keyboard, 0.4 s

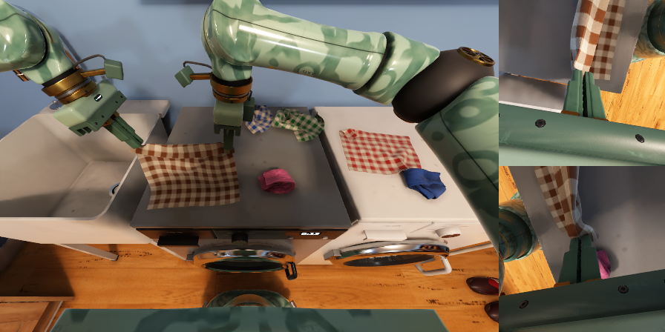R -49 272 283, -13 99 -1, 1 1 100, 2. L -269 272 288, 31 95 -1, -1 -1 -100, 2. Base. Head 0 52. Camera 1297, 0 78 62, 100 0 0

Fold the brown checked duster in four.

R> d1 f25 w39 j2 L> d1 f25 w40
